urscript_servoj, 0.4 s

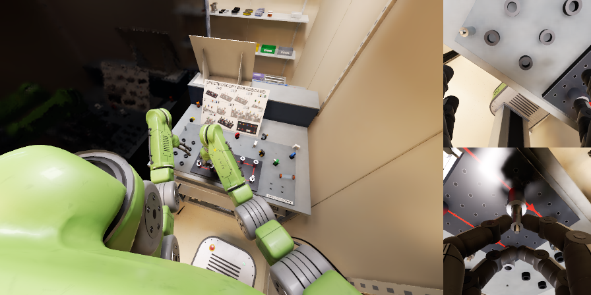R joints -49 28 24 58 139 120 48, 463 250 106, 14 16 -98, -77 64 0, 7, tips 18 -11 146, 18 12 147, -18 6 144, -18 -6 144. L joints 35 -20 81 48 126 140 -138, 417 432 111, 0 0 -100, 65 -76 0, 126, tips 18 74 147, 18 -74 147, -18 -74 147, -18 74 147. Torso joints 782. Base. Camera 102 32 761, 56 23 -80, 39 -92 0
servoj([-0.8613, 0.4843, 0.4221, 1.0071, 2.4324, 2.0943, 0.8399]) # right
rq_move(241) # right
set_thumb([0.018, -0.011, 0.146]) # right
set_index([0.018, 0.012, 0.147]) # right
set_middle([-0.018, 0.006, 0.144]) # right
set_ring([-0.018, -0.006, 0.144]) # right
servoj([0.6082, -0.3462, 1.4114, 0.8340, 2.2048, 2.4376, -2.4028]) # left
rq_move(0) # left
set_thumb([0.018, 0.074, 0.147]) # left
set_index([0.018, -0.074, 0.147]) # left
set_middle([-0.018, -0.074, 0.147]) # left
set_ring([-0.018, 0.074, 0.147]) # left
set_torso([0.782])
set_base([0.000, 0.000, 0.0000])

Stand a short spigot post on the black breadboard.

servoj([-0.8600, 0.4902, 0.4010, 1.0008, 2.4526, 2.0587, 0.8593]) # right
rq_move(255) # right
set_thumb([0.018, -0.002, 0.142]) # right
set_index([0.018, -0.003, 0.140]) # right
set_middle([-0.018, -0.002, 0.141]) # right
set_ring([-0.018, 0.002, 0.141]) # right
set_index([0.018, -0.073, 0.147]) # left
set_ring([-0.018, 0.073, 0.147]) # left
